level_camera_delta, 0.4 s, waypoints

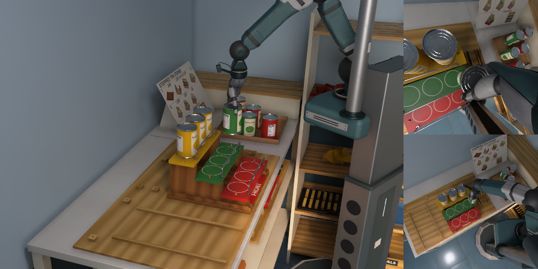R 137 692 1753, 10 80 -59, -12 60 79, 84, tips 18 34 126, 24 132 109, 4 133 117. Base. Camera 969, 0 41 91, 100 -1 0

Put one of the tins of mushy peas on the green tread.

R478516460500504500485t502525492i499492506m500500500 B500500500
